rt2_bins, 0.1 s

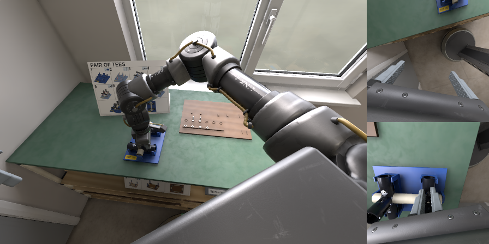R 496 -32 79, 0 0 -100, -96 29 0, 15. L 420 290 334, 0 0 -100, -87 -50 0, 110. Base. Camera 120 -33 658, 57 -27 -77, -43 -90 0

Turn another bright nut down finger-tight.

0 128 128 128 128 128 120 233 128 128 128 128 128 128 0 128 128 128
